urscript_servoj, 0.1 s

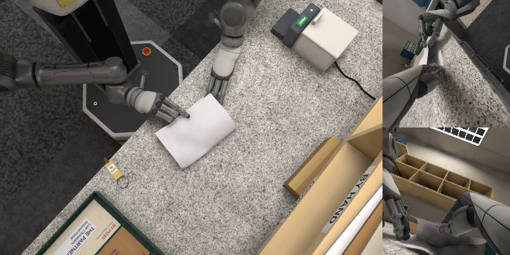R joints -18 18 -47 113 55 39 -52, 444 -65 66, 92 27 -29, 32 -6 95, 0, tips 17 40 136, 18 54 135, 7 48 68, -12 47 60. L joints 73 50 -132 115 -27 -30 81, 454 129 -7, 29 11 -95, -20 98 5, 39, tips 31 -105 100, 29 -155 104, 5 -166 110, -19 -156 105. Torso joints 850. Camera 623 -233 953, -15 17 -97, 75 66 -1
servoj([-0.3113, 0.3180, -0.8252, 1.9740, 0.9536, 0.6893, -0.9013]) # right
rq_move(255) # right
set_thumb([0.017, 0.040, 0.136]) # right
set_index([0.018, 0.054, 0.135]) # right
set_middle([0.007, 0.048, 0.068]) # right
set_ring([-0.012, 0.047, 0.060]) # right
servoj([1.2731, 0.8785, -2.2968, 2.0053, -0.4732, -0.5318, 1.4089]) # left
rq_move(158) # left
set_thumb([0.031, -0.105, 0.100]) # left
set_index([0.029, -0.155, 0.104]) # left
set_middle([0.005, -0.166, 0.110]) # left
set_ring([-0.019, -0.156, 0.105]) # left
set_torso([0.850])

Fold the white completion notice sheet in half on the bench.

servoj([-0.3314, 0.2502, -0.8186, 1.9649, 0.9548, 0.7071, -0.9694]) # right
set_thumb([0.019, 0.058, 0.130]) # right
set_index([0.020, 0.040, 0.130]) # right
set_middle([0.007, 0.047, 0.068]) # right
set_ring([-0.011, 0.046, 0.061]) # right
servoj([1.2867, 0.8662, -2.3137, 2.0076, -0.4513, -0.5434, 1.4022]) # left
rq_move(161) # left
set_thumb([0.031, -0.104, 0.101]) # left
set_index([0.030, -0.151, 0.108]) # left
